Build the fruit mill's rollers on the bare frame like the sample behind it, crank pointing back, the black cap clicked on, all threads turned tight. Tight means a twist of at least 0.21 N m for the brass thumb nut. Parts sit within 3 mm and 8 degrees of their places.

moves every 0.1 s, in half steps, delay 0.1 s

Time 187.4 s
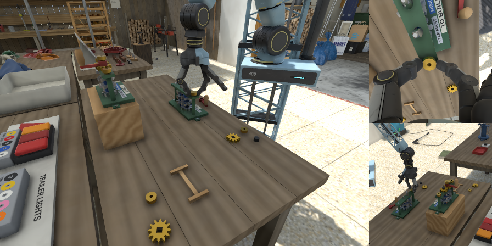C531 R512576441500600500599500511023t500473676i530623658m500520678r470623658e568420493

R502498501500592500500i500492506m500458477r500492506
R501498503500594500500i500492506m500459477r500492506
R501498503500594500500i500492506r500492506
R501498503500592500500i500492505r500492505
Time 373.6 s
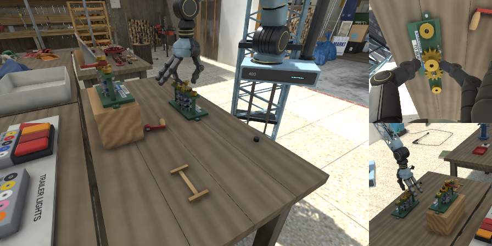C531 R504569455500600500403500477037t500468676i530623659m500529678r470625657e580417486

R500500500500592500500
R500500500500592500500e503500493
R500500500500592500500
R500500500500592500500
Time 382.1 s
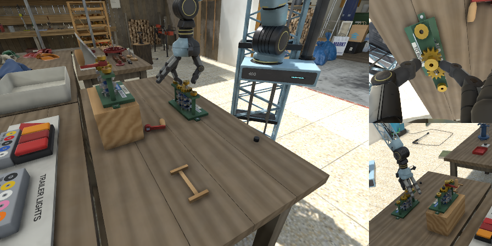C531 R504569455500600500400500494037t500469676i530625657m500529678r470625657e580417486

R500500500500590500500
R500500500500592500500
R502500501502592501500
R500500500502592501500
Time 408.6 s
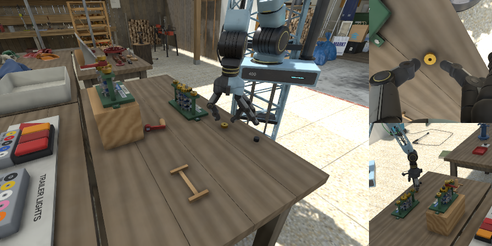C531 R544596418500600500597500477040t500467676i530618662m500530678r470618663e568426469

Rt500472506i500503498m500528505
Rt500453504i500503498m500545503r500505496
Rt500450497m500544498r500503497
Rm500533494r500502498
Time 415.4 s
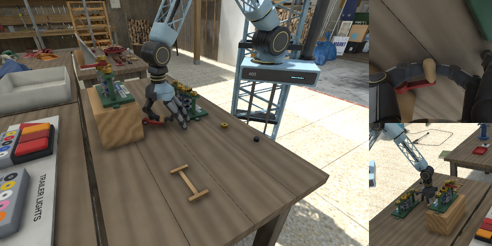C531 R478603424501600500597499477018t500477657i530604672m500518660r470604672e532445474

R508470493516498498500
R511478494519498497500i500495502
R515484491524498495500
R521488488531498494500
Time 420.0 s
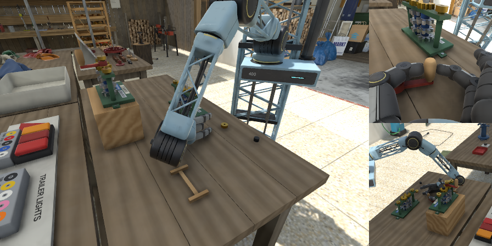C531 R503600414515528595599496485020t500476657i530595676m500520661r470596676e540497413

Rt500497500m500502499
Rt500492501i500510495m500508499r500510494
Rt500489501i500517491m500512499r500513492
Rt500491501i500517490m500510500r500526482
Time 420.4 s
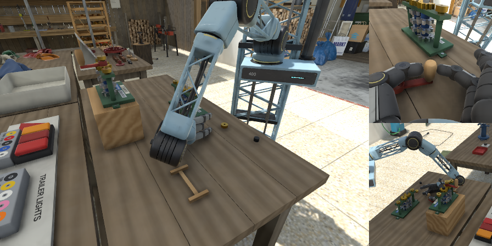C531 R503600414515528595599496485026t500473657i530597675m500523660r470598675e539497413

Rt500495501i500516490r500523483
Rt500498500i500513491m500502501r500513490
Ri500510492r500505497
R500490500
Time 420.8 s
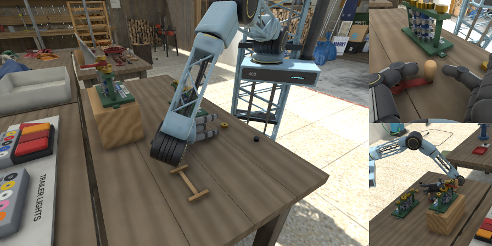C531 R503600414515528595599497485044t500465658i530619662m500532660r470623657e540497413

R500478500i500503497
R500468500i500504496
R499466502
R499470502
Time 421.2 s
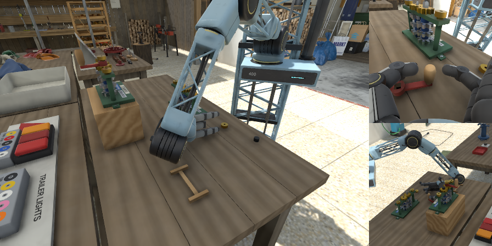C531 R503597414515528595599497486045t500465658i530622660m500533660r470625657e540494414

R500474500i500503497
R502484501
hold
R500500500
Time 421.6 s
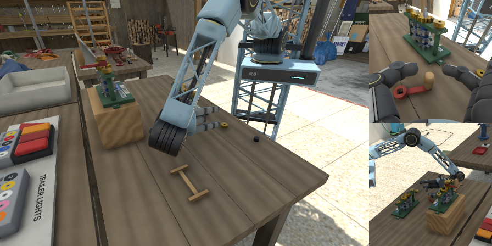C531 R503591414515528595599497486045t500465658i530621660m500533660r470624657e541490415

Ri500503497
Ri500505496
Rt500496506m500505505
Rt500483516m500520515
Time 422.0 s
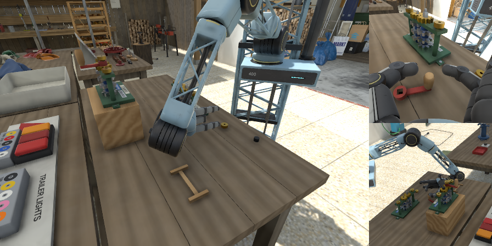C531 R503591414515528595599497486045t500465658i530621660m500533660r470624657e541491415

Rt500462520i500501499m500541518
Rt500454513m500543512
Rt500464504m500535502
Rt500480499m500519499
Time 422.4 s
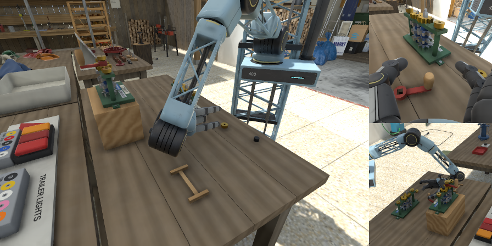C531 R503591414515528595599497486118t500431678i530625657m500572679r470624657e541491415

Rt500489497
hold
Rt500498499m500499500
R500498500495500498500t500503500m500495500
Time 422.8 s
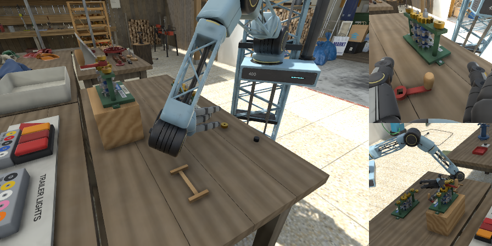C531 R503591414515528595599497486152t500410676i530625657m500591678r470624657e541491415

R500496500488498497500t500507500m500492500
R500494500478496495500t500509500m500490500
R501494498470496493500t500510499m500490499
R500494500466496493500t500509499m500490499
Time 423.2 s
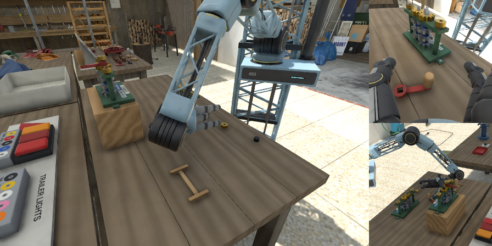C531 R503591414514535593599493487143t500416677i530625657m500582679r470624657e541486418

R499492502464494492500t500507499m500490499
R501492498462492492500t500506500m500490500
R500492500461492493500t500506500m500490500
R500494500463492494500t500507500m500489500
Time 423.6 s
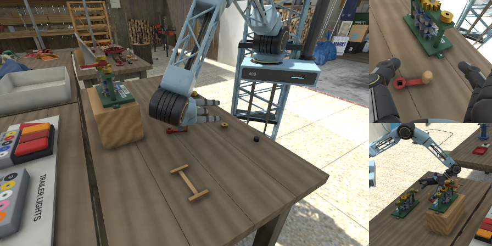C531 R503590414513556582599485495120t500425676i530625657m500569678r470624657e541472427

R499492502463490494500t500508500m500489500
R500492500463490494500t500508499m500489500
R502492501463490494500t500508500m500489501
R501494503464490497500t500509500m500489500
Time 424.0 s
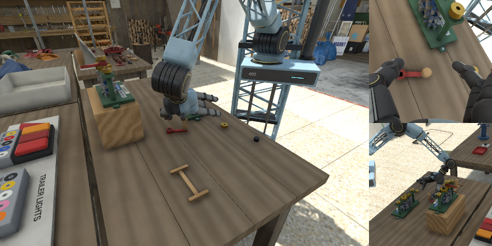C531 R503589413510574566598481506099t500433676i530625657m500555678r470624657e541459439

R499494502464488497500t500509500m500488500
R499494502464488497500t500509500m500488500
R499494502463486499500t500509500m500488500
R501496503463486499500t500509500m500488500
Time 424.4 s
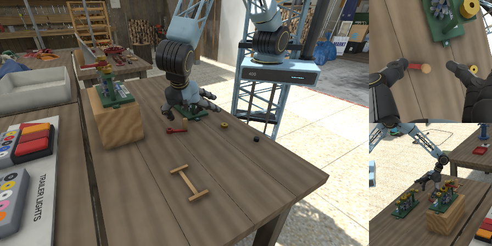C531 R503589413507588546597482519075t500443676i530625657m500542678r470624657e543448452

R501494503465486500500t500510500m500495500
R499496502464486501500t500511500m500496500
R499496502464486501500t500512500m500498500
R501496503466488502500t500512500
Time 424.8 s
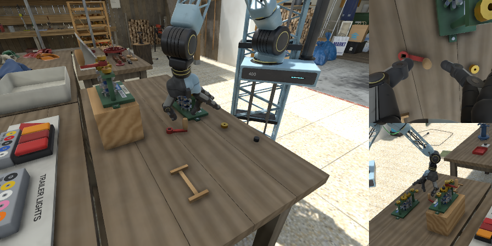C531 R503588413503597523594489533055t500454676i530625657m500532678r470624657e546439465

R500496504471488502500t500501500m500498500
R501496503477490503500t500504499i500497502m500491498r500498502
R502498501486494502500t500503500i500499500m500499500r500500499
R500500500493498501500t500505500i500501499m500502500
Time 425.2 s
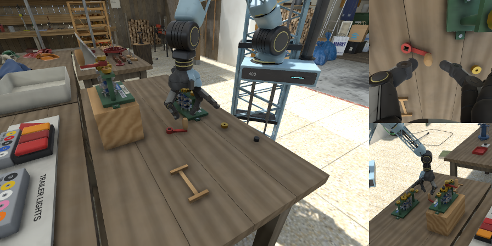C531 R503587413500600503591498542043t500461676i530624658m500528678r470624657e547433476

Rt500505500r500501499
Rt500503499i500500501m500496499r500502498
Rt500502500i500500501m500501500r500503497
Rr500505496
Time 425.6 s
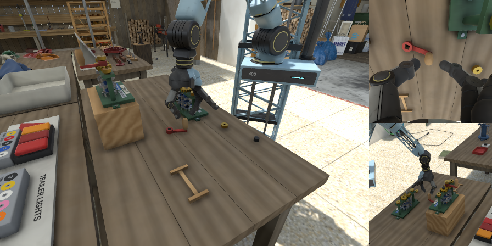C531 R503587413500600500590500543039t500467676i530625657m500528678r470621660e548433478

R501512498m500503501r500503497
R501524494500498500500r500505496
R501534492500496500500i500501499r500504496
R501534494500496500500
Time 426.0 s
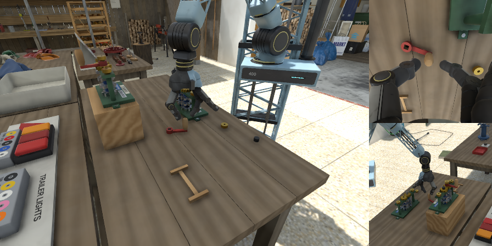C531 R503590412500600500590500543039t500468676i530623658m500530678r470621660e546434476

R502532496i500502498r500504496
R501528498r500505496
R500524500
R500522500r500503497
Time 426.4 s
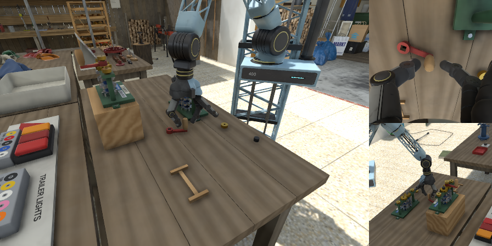C531 R503596411500600500589500545039t500468676i530623659m500530678r470622659e542438473

R500516500
Rr500499500
hold
hold
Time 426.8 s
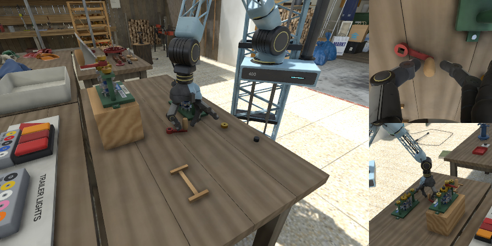C531 R503600411500600500589500545039t500468676i530623659m500530678r470625657e541439472

Rt500501500i500502498m500499500r500501500
Rt500504500m500495500
Rt500505500m500495500
Rt500505500m500495500
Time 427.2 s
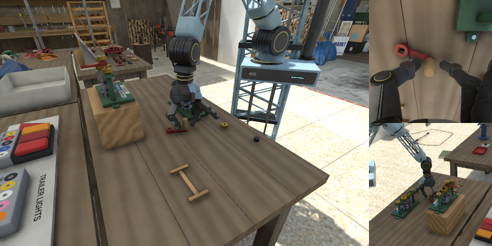C531 R503600411500600500589500545037t500469676i530622659m500529678r470626656e541439472

Rt500505500m500495500
Rt500505500m500495500
Rt500505500m500495500
Rt500505500m500495500
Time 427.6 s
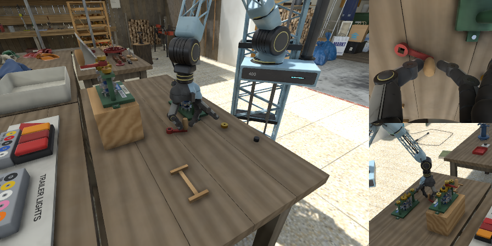C531 R503600411500600500589500545025t500475676i530622660m500522678r470625657e541439472

Rt500505500m500495500
Rt500502499m500495498
Rt500511496i500499500m500482492r500497503
Rt500519492i500496503m500470485r500493506
R500498500t500523490i500493505m500466482r500491508
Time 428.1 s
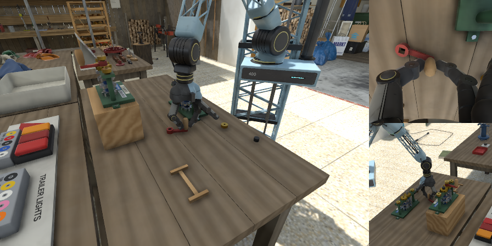C531 R503600411500600500589500545018t500478676i530621660m500519678r470624657e541439472

R500482500t500523490i500494504m500466483r500492506
R500458500i500497502r500492506
R499440506500512500500i500499500r500493505e535468520
R496434514500526500500e543466522
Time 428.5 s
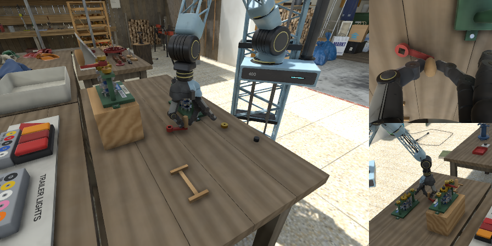C531 R503596411500600500589500545016t500479675i530607671m500518677r470611668e543437474

R493442515500534500500e540470518
R493454516500536500500
R493468516501538498500
R494474517501538498500
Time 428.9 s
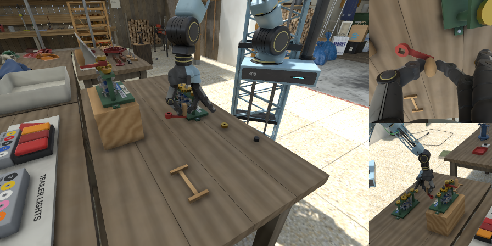C531 R502584414500600500597500525016t500479675i530603673m500518677r470606672e551431478

R493476516500538500500i500505497r500502499
R494478517500536500500
R494482517500536500500
R493482516500538500500
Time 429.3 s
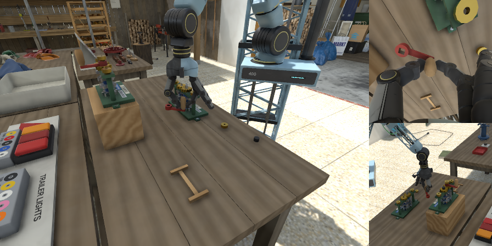C531 R501579418500600500600500498016t500479675i530605672m500518677r470607671e555428479

R493482516502538501500
R494482517502536501500
R494482517500536500500
R494482517500538500500
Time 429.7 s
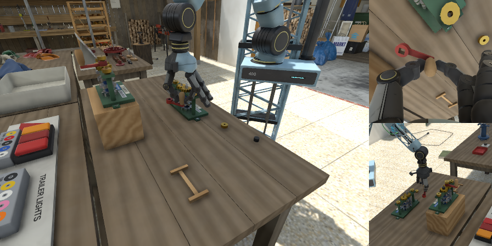C531 R499575421500600500596500471015t500479675i530608671m500518677r470608670e559426480

R492482518500538500500
R493482516500536500500
R494482517500536500500
R494482517500538500500
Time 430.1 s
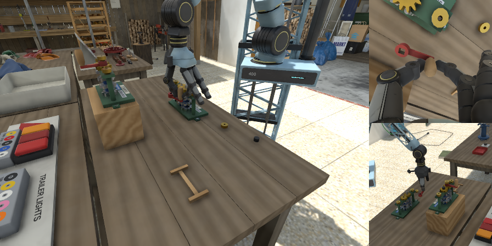C531 R498572425500600500584500446015t500479675i530608671m500518677r470608670e562424481

R493482516502538501500
R493482516502538501500
R494482517500536500500
R494482517500536500500
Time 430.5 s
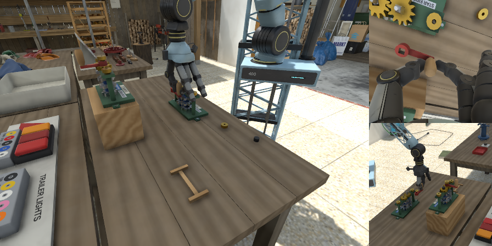C531 R496568428500600500567500425015t500479675i530608671m500518677r470608670e565423482

R494482517500538500500
R493482516500538500500
R493482516501538498500
R494480519501536498500
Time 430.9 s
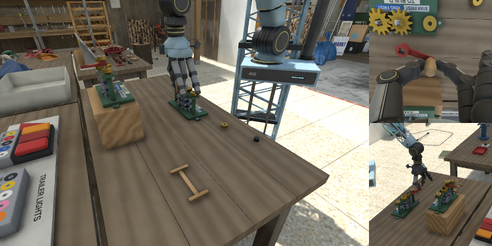C531 R495564431500600500544500410015t500479675i530608671m500518677r470608670e568421483

R494482517500536500500
R494482517500538500500
R493482515500538500500
R493482516502538501500
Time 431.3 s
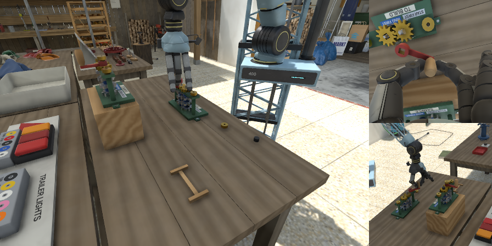C531 R494561435500600500518500402015t500479675i530608671m500518677r470608670e571420484

R493482516502536501500
R493482516500536500500
R493482516500536500500
R494484517500538500500
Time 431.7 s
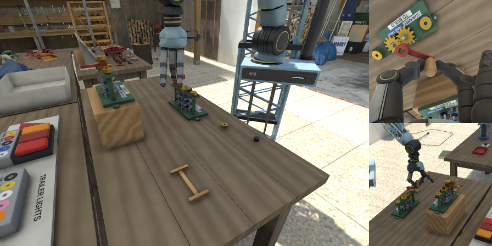C531 R492557438500600500492500400015t500479675i530608671m500518677r470608670e573419485

R494486517500538500500
R494490517500538500500
R494494519500538500500
R494498517500536500500
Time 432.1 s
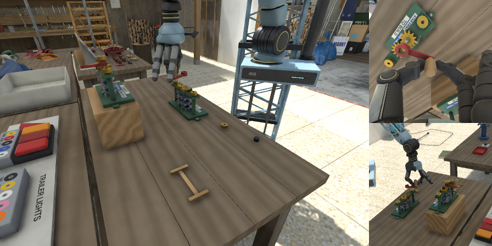C531 R491554442500600500465500406015t500479675i530608671m500518677r470608670e575419486

R493506516500536500500
R493516515500534500500
R495530511500526500500
R497538507502516501500
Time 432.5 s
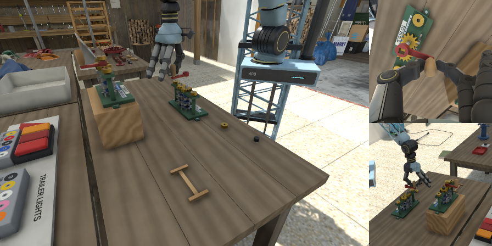C531 R490555446500600500442500419015t500479675i530608671m500518677r470608670e575419486

R500530504502508501500
hold
R502500501
hold
